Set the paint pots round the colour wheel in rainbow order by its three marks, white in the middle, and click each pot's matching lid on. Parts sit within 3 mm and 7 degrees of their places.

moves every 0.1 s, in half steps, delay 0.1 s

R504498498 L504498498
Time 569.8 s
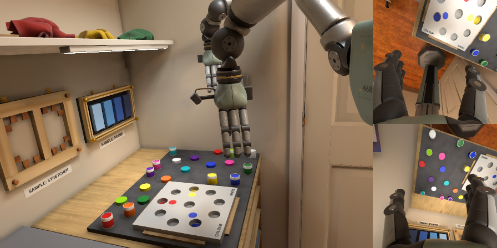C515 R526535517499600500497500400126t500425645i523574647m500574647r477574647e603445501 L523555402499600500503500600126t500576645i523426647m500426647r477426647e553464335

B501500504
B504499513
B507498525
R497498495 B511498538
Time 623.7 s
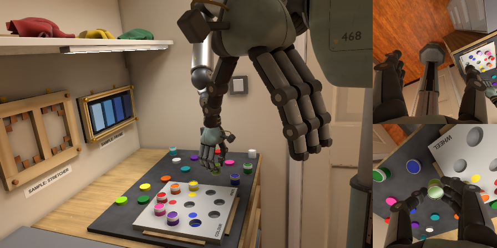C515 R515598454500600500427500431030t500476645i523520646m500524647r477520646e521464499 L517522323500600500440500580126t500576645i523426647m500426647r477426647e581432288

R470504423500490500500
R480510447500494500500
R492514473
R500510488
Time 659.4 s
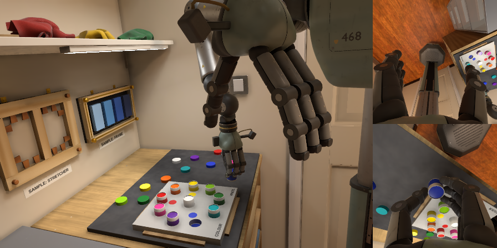C515 R526599449500600500526500403029t500478645i523519646m500525647r477519646e515467495 L517522323500600500441500580126t500576645i523426647m500426647r477426647e581432288

R442484413501498502500i500502500r500502500
R442486413t500501500
R441486412t500501500m500496499
R441488412502498499500t500502500m500495499
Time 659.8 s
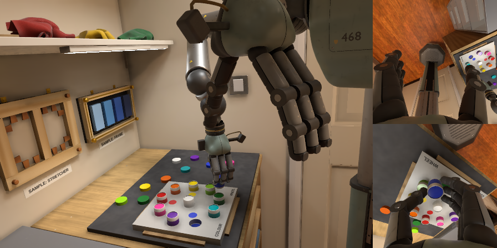C515 R512596430500600499527499404030t500476645i523521646m500524647r477521646e512489493 L517522323500600500441500580126t500576645i523426647m500426647r477426647e581432288

R443490412i500499500e468610440
R445492416501498502500t500503499e459578424
R450506425e460554426
R461522437501498502500m500496499e466540434
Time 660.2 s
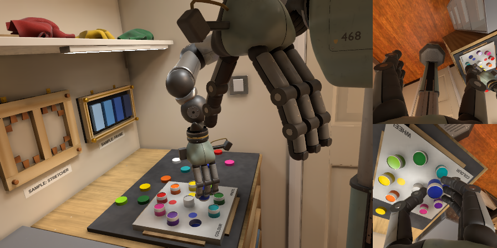C515 R499594410500600499528499404030t500476645i523520646m500523647r477521646e504508479 L517522323500600500441500580126t500576645i523426647m500426647r477426647e581432288

R478526464e480522459
R492524486t500502500i500501500e491510480
R502514499
hold
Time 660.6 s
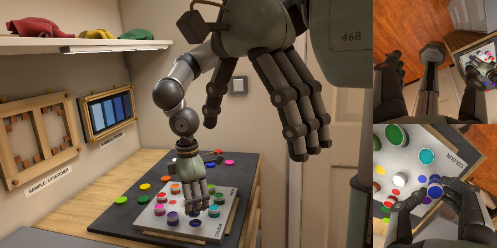C515 R494600404500600500528500404030t500476645i523520646m500524647r477521646e502511473 L517522323500600500440500580126t500576645i523426647m500426647r477426647e581432288

R504498500
Rm500497499
hold
hold
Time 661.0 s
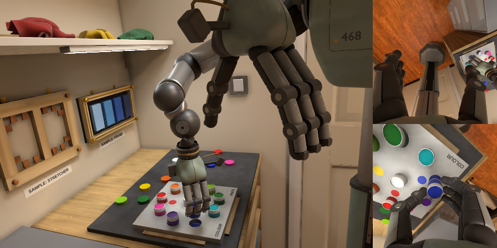C515 R495600404500600500529500404030t500475645i523521646m500524647r477521646e502511473 L517522323500600500441500580126t500576645i523426647m500426647r477426647e581432288

R503498501492500498500t500502499e501480515
R503502501485500494500
R503512501481500494500
R503522501481500494500
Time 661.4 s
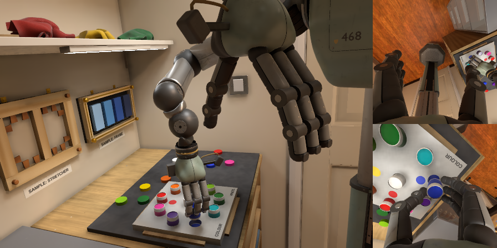C515 R495601403502600493528492404030t500475645i523521646m500524647r477521646e504507478 L517522323500600500441500580126t500576645i523426647m500426647r477426647e581432288

R502520504481500494500t500503499i500499500m500496499
R500514504484500495500t500504499r500499500
R499508507495500498500m500495499
R501504506505500502500
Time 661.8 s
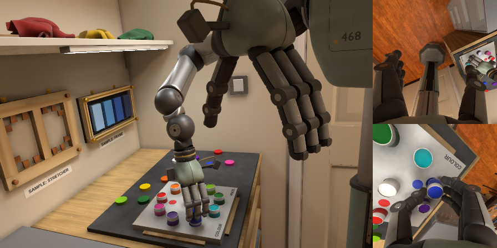C515 R494606404506598481528480406030t500476645i523520646m500524647r477521646e506504483 L517522323500600500441500580126t500576645i523426647m500426647r477426647e581432288

R504504498515500506500m500496499
R505508493520500507500
R506512490523500508500t500502500
R504514491522500506500r500501500e479536448
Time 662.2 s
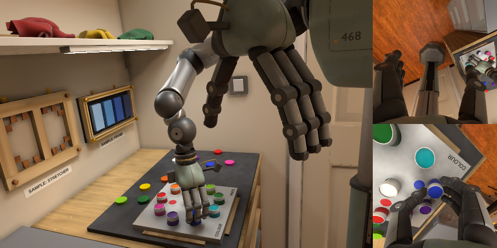C515 R494607404502600492528492404030t500476645i523520646m500524647r477520646e504511476 L517522323500600500441500580126t500576645i523426647m500426647r477426647e581432288

R503508494514500504500i500501500
hold
Rm500497499
hold
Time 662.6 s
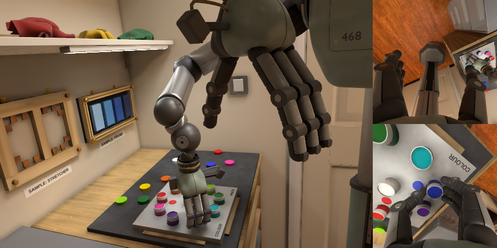C515 R495609403500600500529500404030t500475645i523521646m500523647r477521646e502513472 L517522323500600500440500580126t500576645i523426647m500426647r477426647e581432288

Rt500502499m500498499
Rt500501500m500499500
R502496499t500499500m500499500
Ri500501500m500501500r500501500
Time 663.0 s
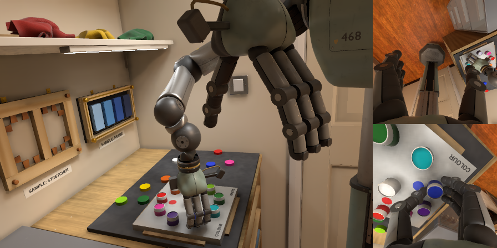C515 R495609403500600500529500404031t500475645i523521646m500524647r477521646e502513471 L517522323500600500441500580126t500576645i523426647m500426647r477426647e581432288

Rt500498500r500502500
Ri500502500m500501500r500502500
R503496501t500496500i500504500m500503500r500504500
R503492501t500494500i500508500m500506500r500507500
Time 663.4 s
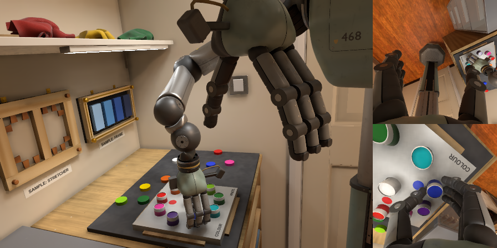C515 R494609403500600500529500404033t500473645i523522646m500525647r477523646e502513472 L517522323500600500440500580126t500576645i523426647m500426647r477426647e581432288

R503486501t500491499i500510500m500509499r500510500
R504470507t500490499i500512500m500510499r500512500e495480507
R504456520t500489500i500512500m500511500r500512500e494460519
R505454552t500491500i500510500m500509500r500510500e508444544
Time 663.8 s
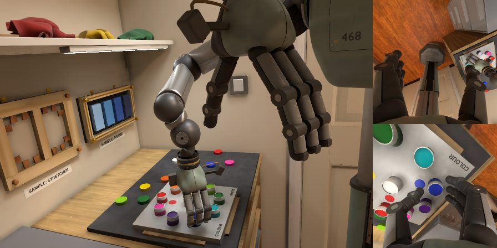C515 R495604405500600500529500404052t500464645i523534647m500534646r477534646e501508474 L517522323500600500441500580126t500576645i523426647m500426647r477426647e581432288

R506462583i500506500
R508478603500502500500
R507494610m500501500
R507504613500502500500
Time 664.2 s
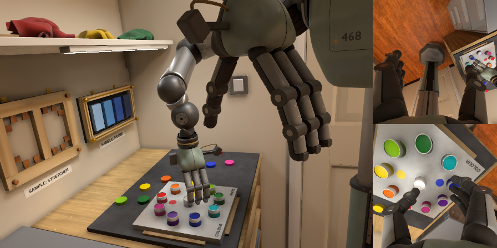C515 R495598423500600500528500404066t500458645i523541647m500541647r477541646e509491490 L517522323500600500441500580126t500576645i523426647m500426647r477426647e581432288

R505506609
R506506611500502500500
R506506608498504501500
R508506612
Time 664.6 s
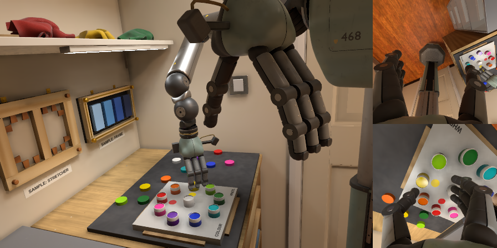C515 R496600448500600500526500404066t500457645i523541647m500541647r477541646e518473498 L517522323500600500441500580126t500576645i523426647m500426647r477426647e581432288

R507506613500502500500
R506508611500502500500
R506508611500502500500
R506506611500502500500
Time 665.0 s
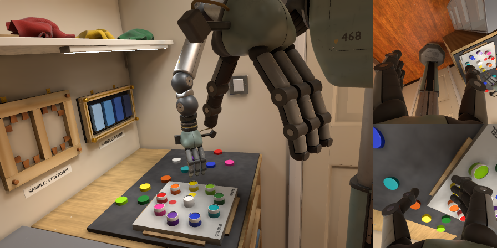C515 R497602473500600500525500403066t500457645i523541647m500541647r477541646e523462500 L517522323500600500441500580126t500576645i523426647m500426647r477426647e581432288

R507506610500502500500
R508506607500504500500
R507506610
R507508613501502502500
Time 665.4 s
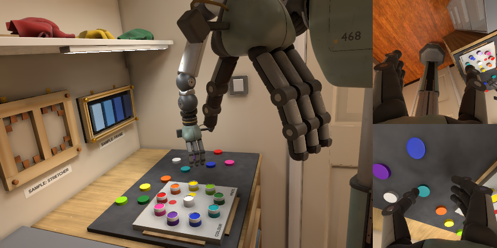C515 R498604498501600500523500403066t500457645i523541647m500541647r477541646e524459500 L517522323500600500441500580126t500576645i523426647m500426647r477426647e581432288

R507508610501502502500
R506508599
R506512586500502500500
R506514558
